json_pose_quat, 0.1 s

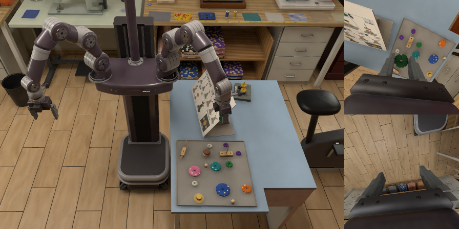R 323 -432 248, 0 0 -100, 0 100 0, 94. L 356 467 279, -6 17 -98, 98 20 -2, 38. Base. Camera 1305 183 1374, -66 2 -75, 1 100 1
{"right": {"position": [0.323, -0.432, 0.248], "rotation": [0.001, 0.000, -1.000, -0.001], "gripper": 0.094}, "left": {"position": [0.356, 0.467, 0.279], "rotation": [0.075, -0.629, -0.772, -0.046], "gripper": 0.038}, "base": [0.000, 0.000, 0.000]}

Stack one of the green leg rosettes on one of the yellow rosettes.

{"right": {"rotation": [0.001, 0.000, -1.000, 0.000]}, "left": {"position": [0.312, 0.501, 0.304], "rotation": [0.082, -0.577, -0.811, -0.039], "gripper": 0.029}}
